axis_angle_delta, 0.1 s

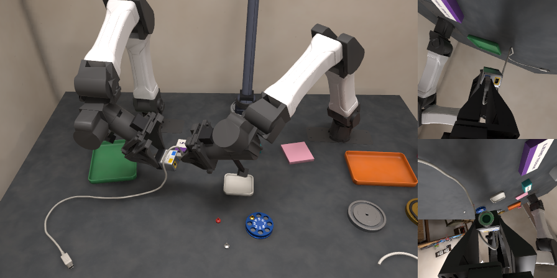R 329 -216 124, 3 77 -64, -96 21 21, 44. L 334 -144 133, -27 -90 -34, 95 -20 -23, 9. Camera 918 -33 725, -74 -7 -67, -9 100 0

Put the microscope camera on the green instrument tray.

right gripper: 3.4
left gripper: 3.0
